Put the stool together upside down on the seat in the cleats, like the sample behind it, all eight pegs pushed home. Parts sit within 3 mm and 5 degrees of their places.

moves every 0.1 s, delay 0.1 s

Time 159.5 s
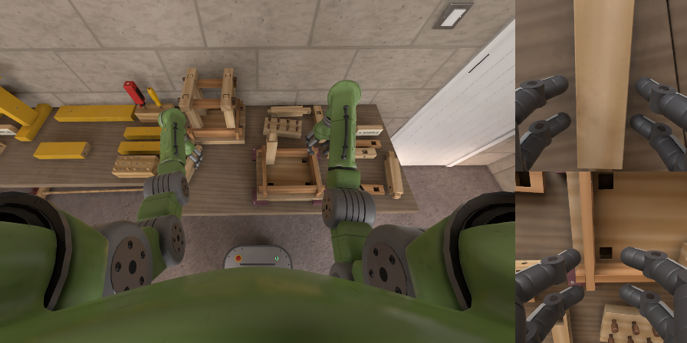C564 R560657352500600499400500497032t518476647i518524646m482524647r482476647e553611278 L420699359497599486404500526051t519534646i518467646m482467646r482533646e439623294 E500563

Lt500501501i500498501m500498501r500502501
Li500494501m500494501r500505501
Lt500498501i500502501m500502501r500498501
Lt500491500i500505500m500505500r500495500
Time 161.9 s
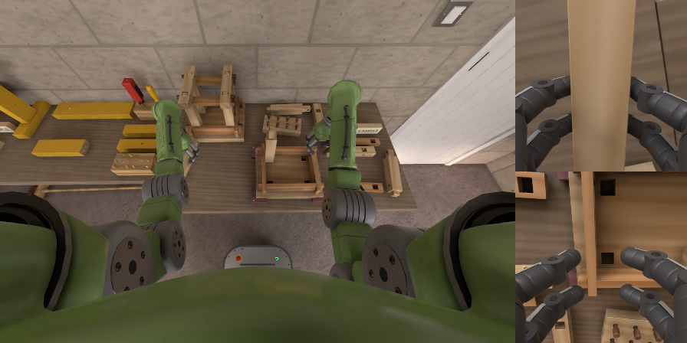C564 R561657350500600498400500497032t518476647i518524646m482524647r482476647e555611273 L421687357497599485404501526035t519525646i518474646m482474646r482525646e441621288 E500563

B449479500
B451480500
B459483500
B471488500
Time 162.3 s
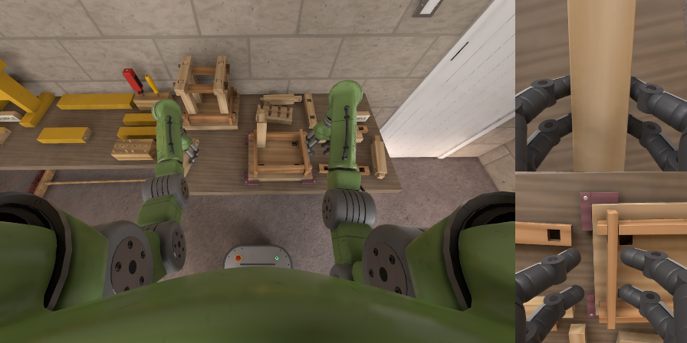C563 R560656354499600500400499497032t518476647i518524646m482524647r482476647e552611281 L419685361496599487404500526035t519525646i518474646m482474646r482525646e438621296 E500563

B488495500
hold
hold
hold
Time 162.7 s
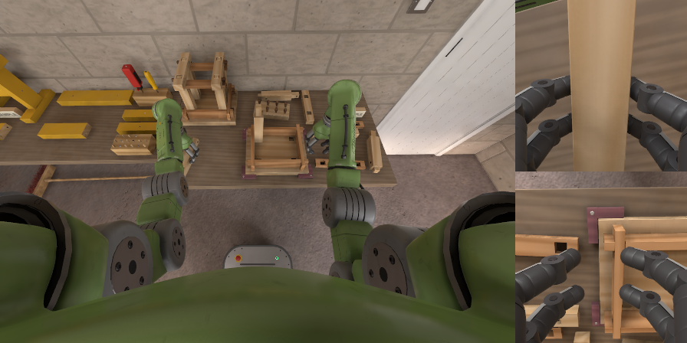C564 R560657353500600499400500497032t518476647i518524646m482524647r482476647e553611278 L420686359497599486404500526035t519525646i518474646m482474646r482525646e440621292 E500563

hold
hold
L502496495
hold
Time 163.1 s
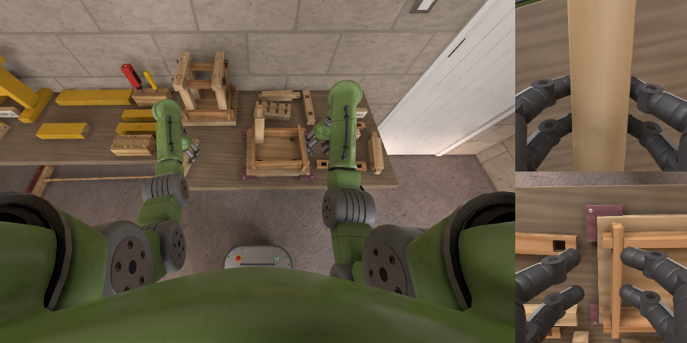C563 R560656352500600499400500497032t518476647i518524646m482524647r482476647e553611278 L420686359497599487404500526035t519525646i518474646m482474646r482525646e440621293 E500563

hold
hold
hold
L506493498503500500500t500472488m500540481r500462482
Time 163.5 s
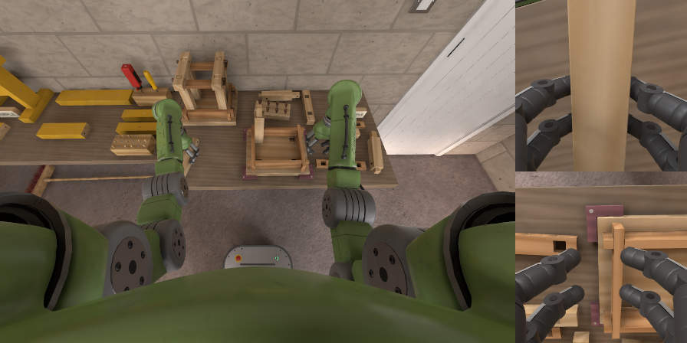C564 R560656352500600499400500497032t518476647i518524646m482524647r482476647e554611277 L420686359497599486404500526035t519525646i518474646m482474646r482525646e440621292 E500563

L512487497507499499500
L518483497510499499500
L521481498511498499500
L527476499514498498500
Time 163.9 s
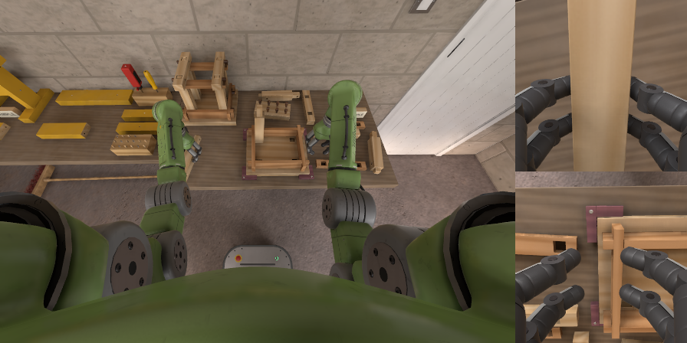C563 R560656352500600499400500497032t518476647i518524646m482524647r482476647e553611278 L426680359498600499403498525035t519525646i518474646m482474646r482525646e443624285 E500563

L532471499518498497500
L538466498521497497500
L544461498524497496500
L547459497526497496500
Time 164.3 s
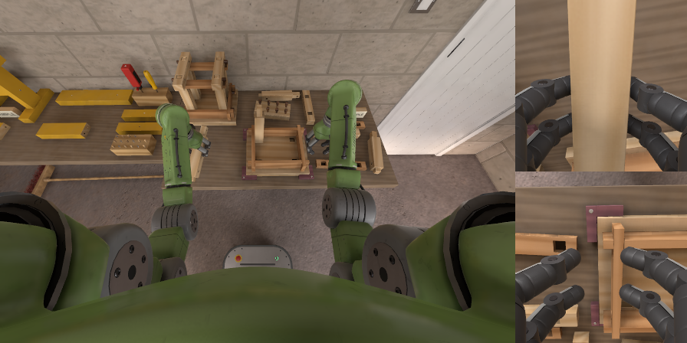C564 R560656352500600499400500497032t518476647i518524646m482524647r482476647e553611278 L442667360501596529402495520035t519525646i518474646m482474646r482525646e449629268 E500563

L548459498526497496500
L547460499526497496500
L547460499526497496500
L546461499526497496500
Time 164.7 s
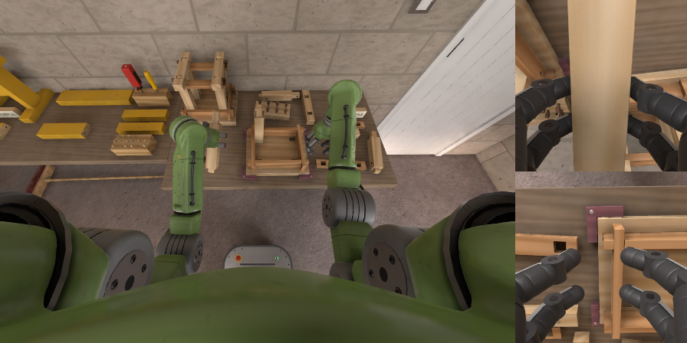C563 R560656353500600499400500497032t518476647i518524646m482524647r482476647e553611279 L462649361503578563401494513035t519525646i518474646m482474646r482525646e452633252 E500563

L547462499527497496500
L550468499528496496500
L553476499528496496500
L553496500527497496500
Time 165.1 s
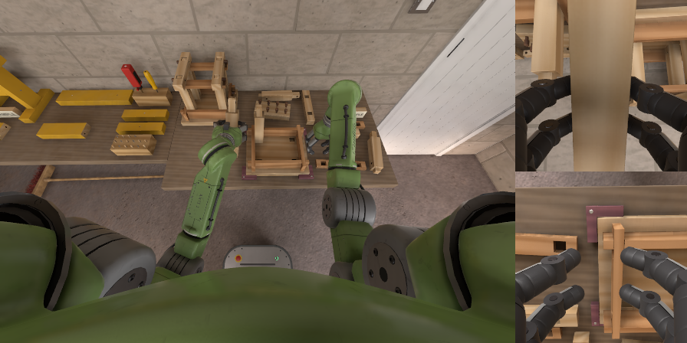C563 R560656353500600499400500497032t518476647i518524646m482524647r482476647e553611279 L483635362502548588400495504035t519525646i518474646m482474646r482525646e451637243 E500563

L551516500525497497500
L544537499520498498500
L534546499515500498500
L521542499509500499500
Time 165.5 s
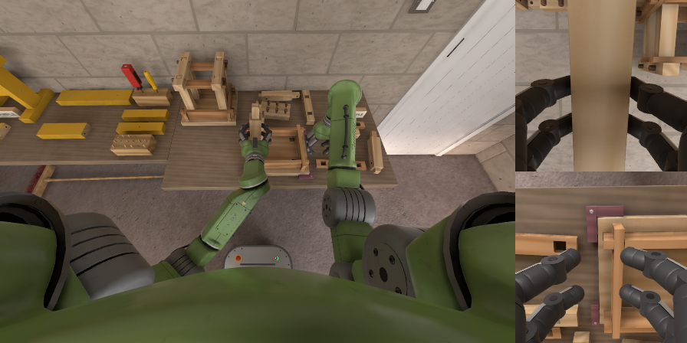C564 R560656353500600499400500497032t518476647i518524646m482524647r482476647e553611278 L501647362500520598400499500035t519525646i518474646m482474646r482525646e450642243 E500563

L510532499505500500500
L503526499
L500525499501500500500
L500515500
